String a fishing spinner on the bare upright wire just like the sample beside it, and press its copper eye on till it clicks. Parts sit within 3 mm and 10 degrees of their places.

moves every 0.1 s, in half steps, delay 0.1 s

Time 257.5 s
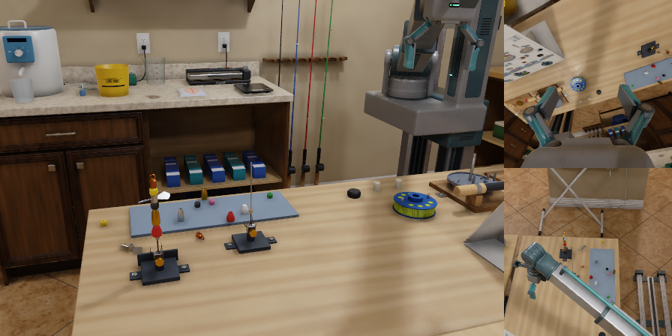C521 R586534453498600498400498505096e593485477

hold
B504500497
B513500489
B526500478
B539501468
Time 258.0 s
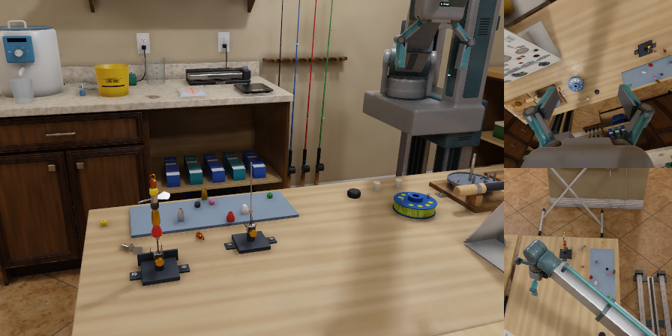C521 R579533454497600498400497507096e589485477

B550502459
B558503453
B562506449
B563509447
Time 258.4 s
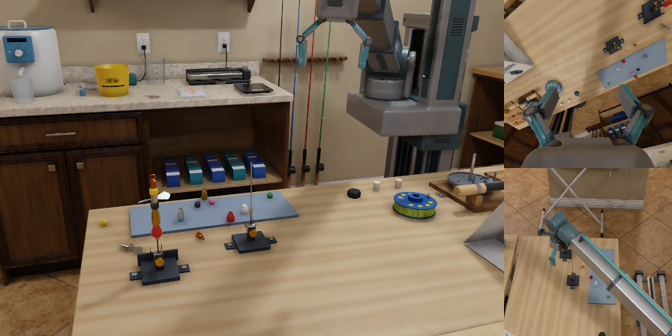C521 R531533459497600498402498520096e548485481

B561510448
B556512453
B548513459
B538511467
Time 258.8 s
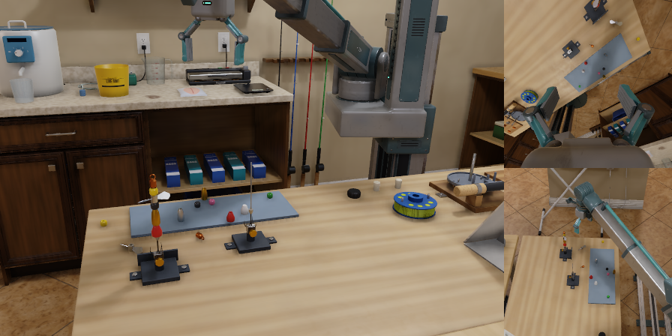C521 R476534469498600499406498534096e496485489

B527508476
B514505487
hold
hold
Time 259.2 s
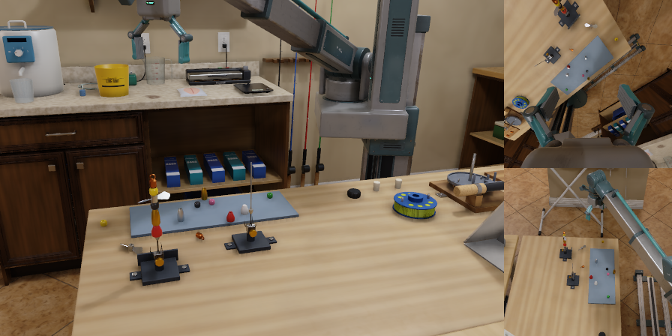C521 R455534475498600499408498540096e471485494

hold
hold
hold
hold
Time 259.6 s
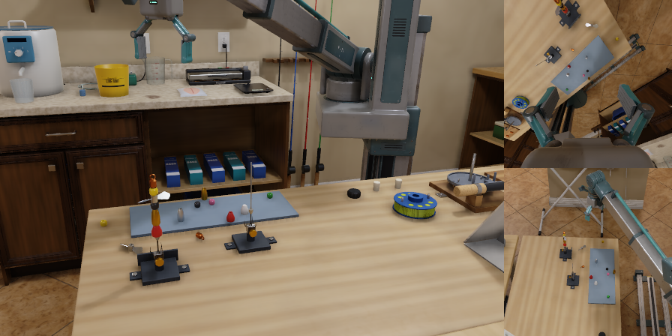C521 R456534475497600499408498540096e472485494

hold
hold
hold
hold
R502514503491496501500
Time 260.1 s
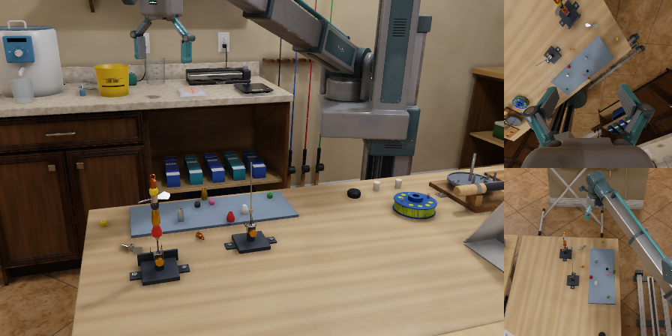C521 R456534475497600499408498540096e472485494

R504528507482494505500
R507546510471490507500
R511554512465488509500
R511560512461486509500
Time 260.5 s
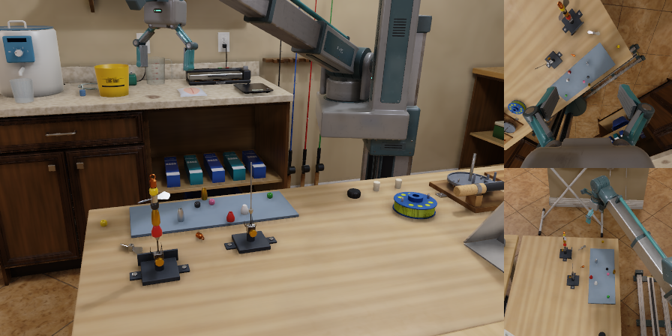C521 R457539476495599487407500536096e473489500

R511560512459484510500
R511560512459484510500
R512562514459486510500
R512560514459486510500
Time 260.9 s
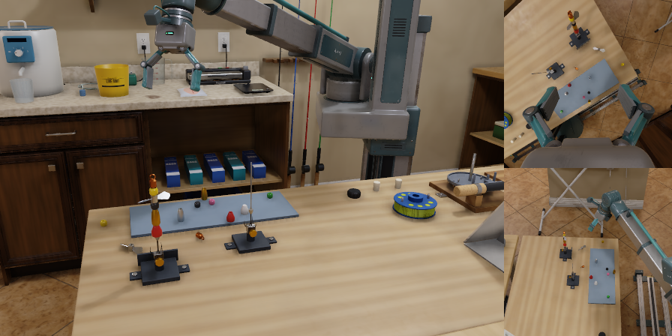C521 R459550478491592463404502527096e478503516

R512560514458486509500
R512558514458484509500
R510558515461486509500
R508550512467488508500
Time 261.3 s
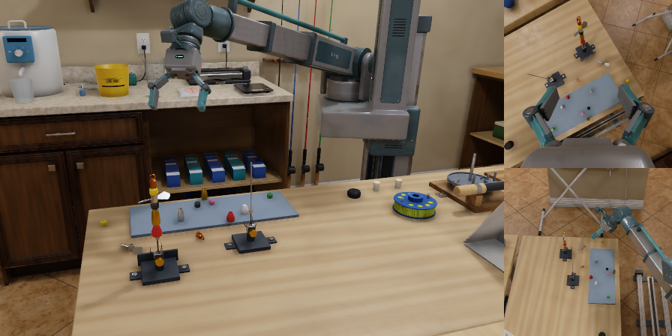C521 R461561480491579440401502517096e482519531

R507540510474492508500
R504526507482494505500
hold
R501506502496498501500
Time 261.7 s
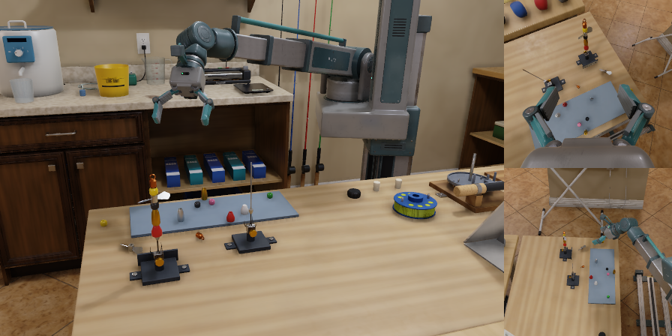C521 R462567482491569428401500512096e484531541

hold
R500502500
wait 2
R517526501502498499460
R536554500502496499460
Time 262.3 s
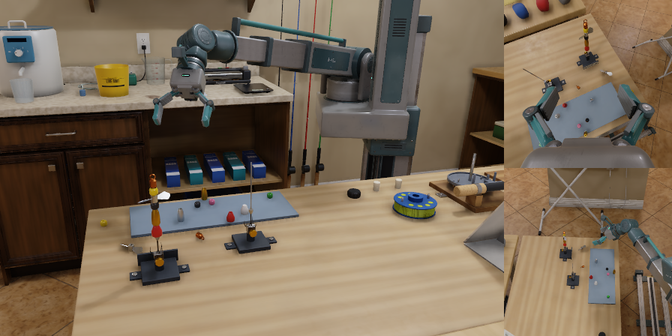C521 R462568482492568427401500511096e484533542

R558586500503494501460
R569602500503494501500
R575612501504492499460
R576616502504492499460
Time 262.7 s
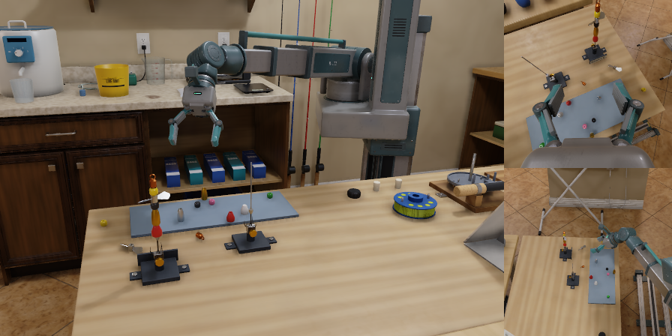C521 R470580482494569428400500508076e490543542

R575616501504492499471
R570614501504494499500
R556602501504494499500
R539584501
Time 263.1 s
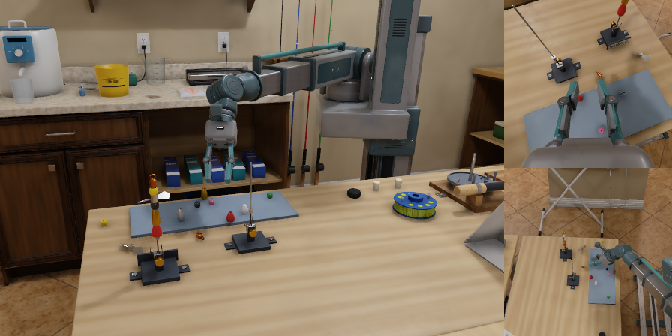C521 R484601482497571429400500504033e500560542

R520556501
R510532501500498500500
R503514501
hold
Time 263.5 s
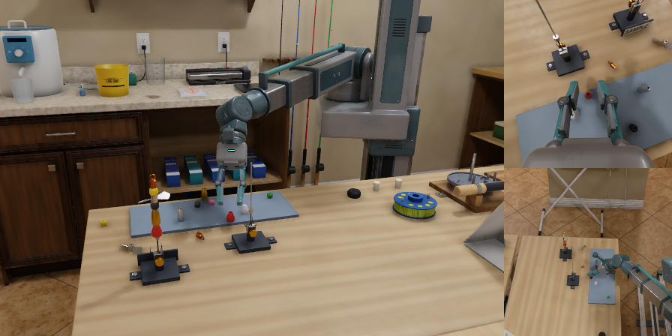C521 R489613482498571430400500502033e504570542

hold
hold
R500522500
R498542501
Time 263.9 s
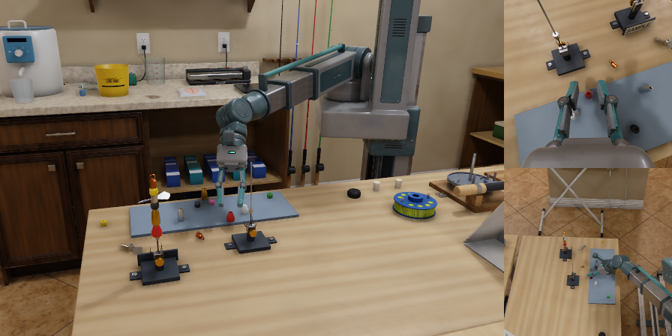C521 R489614482499571430400500502033e504570542

R498548501
R498538501
R500522500
hold
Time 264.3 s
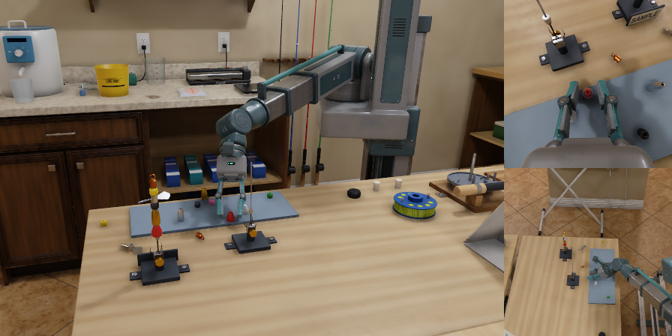C521 R488621482499571430400500502033e504576542

hold
R501500502500500500468
hold
hold
hold
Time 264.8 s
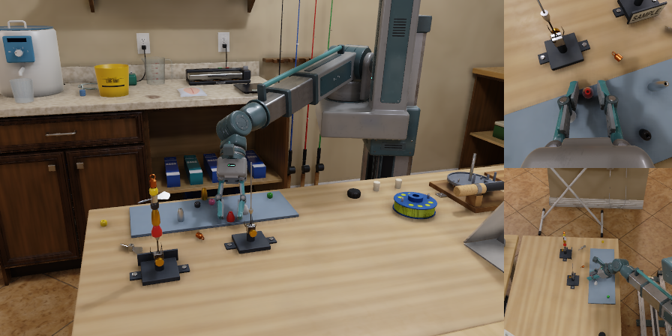C521 R489622482499571430400500502032e504577542

hold
hold
hold
hold
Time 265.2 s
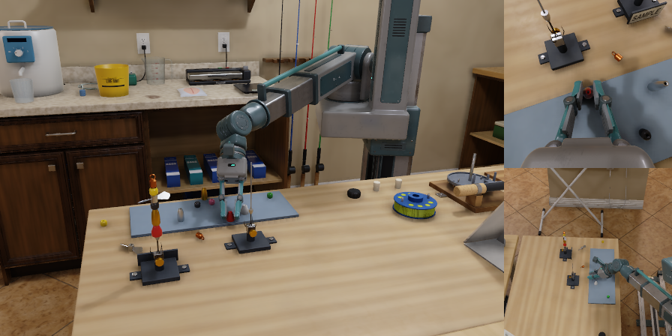C521 R489622482499571430400500502018e504577542

R502470499
R505436497
R511398495
R519378492
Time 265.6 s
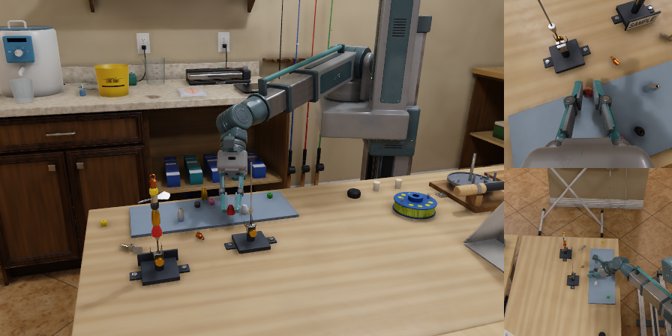C521 R489615482499571430400500502018e504573542

R526368488500498500500
R532366486
R533366485
R534370487
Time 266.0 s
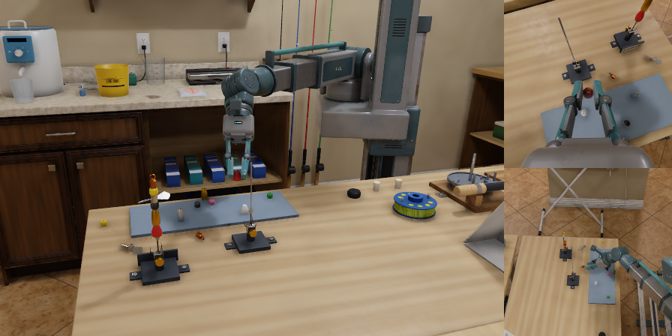C521 R494592480499572430400500501018e508554541

R530388487
R522410490
R514442493
R508468494500498500500
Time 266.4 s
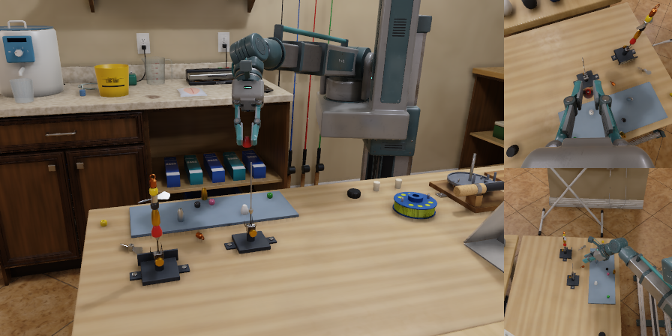C521 R499573478499572430400500501018e512537539

hold
hold
R500500500
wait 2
R501500473
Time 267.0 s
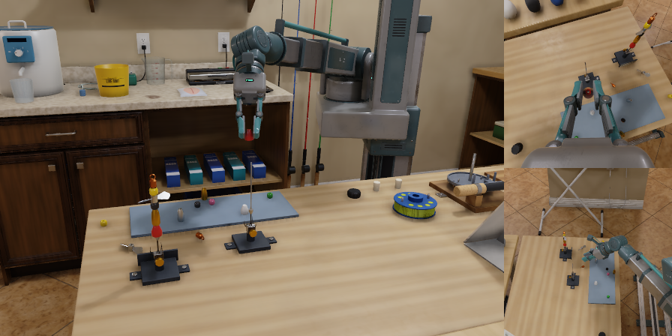C521 R499570478500572430400500500018e513533538

R505500446
R506502422
R506506419
R505516427
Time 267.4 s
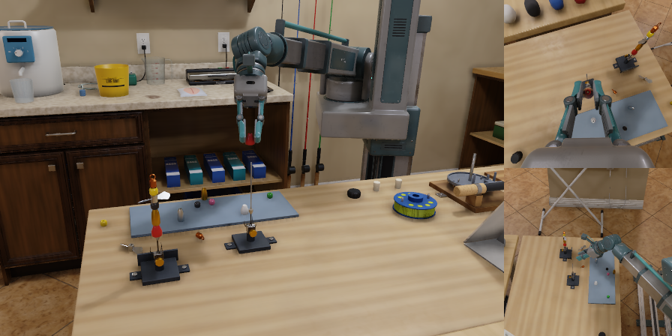C521 R500570468500572430400500500018e513533531

R504526442
R503528465
R502524484
R501518497
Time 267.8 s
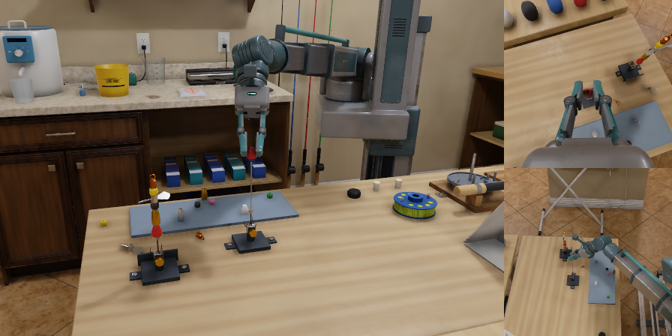C521 R501574459500572430400500500018e513536521

R500516500
R500512500
R500508500
hold
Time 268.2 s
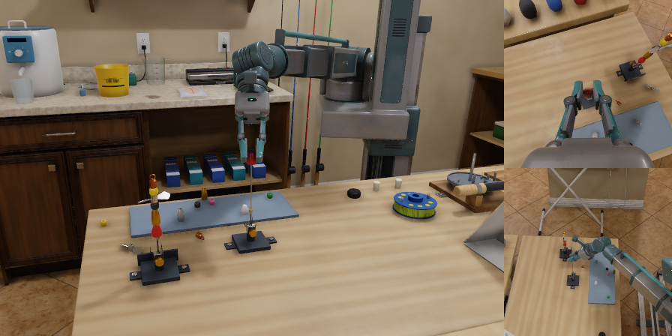C521 R501577459500572430400500500018e513539520

R500502500
hold
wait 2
R500524500
R500552500
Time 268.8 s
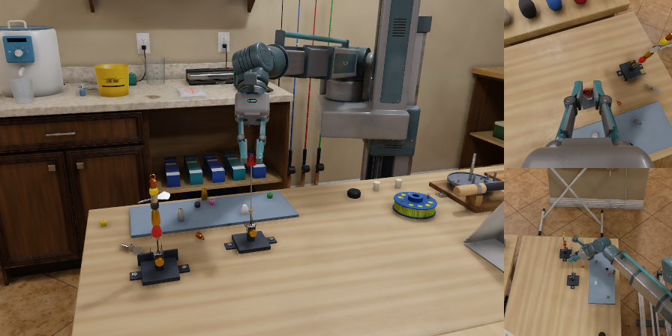C521 R501578459500572430400500500018e513539520

R501576502
R501584502
R499586503
R500582500
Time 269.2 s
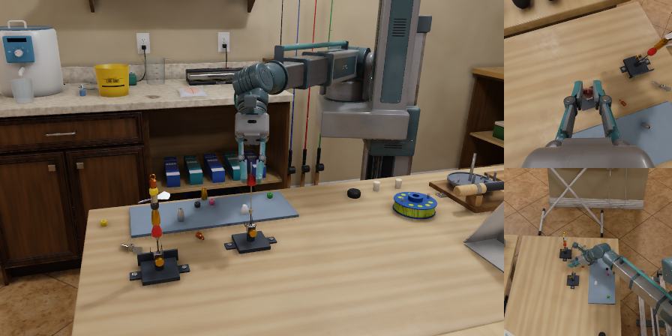C521 R501590459500571430400500500018e513549521

R500568500
R500548500500500500514
R501526502
hold
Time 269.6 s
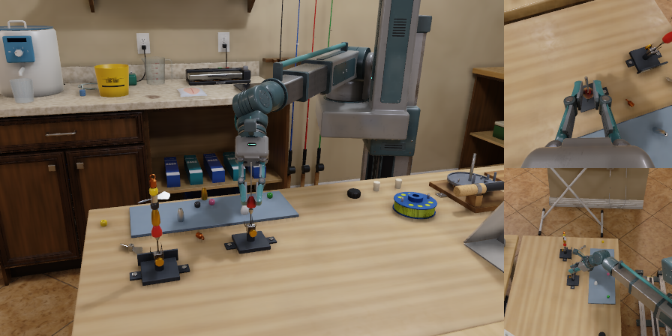C521 R501602459500571430400500500018e513560521

hold
hold
hold
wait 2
R499494524
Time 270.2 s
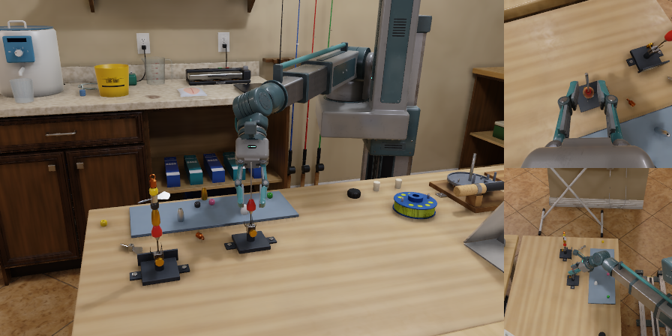C521 R501602459500571430400500500032e513561521

R497488553
R484486585500498500500
R470490599500494500500
R451502603502490499500
